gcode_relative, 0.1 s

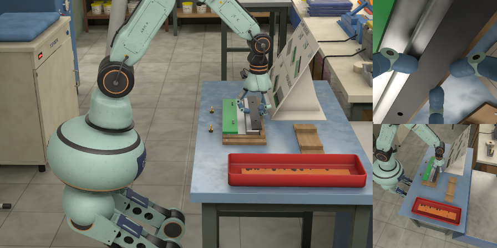R 425 72 33, -2 0 -100, 100 1 -2, 36, tips 0 -29 132, 21 14 131, -20 14 131. Base. Camera 305 -1723 758, -6 92 -39, 100 6 -2

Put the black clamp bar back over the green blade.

G91 G1 X-0.6 Y0.0 Z4.3 A0.0 B0.0 C0.0 S20.2
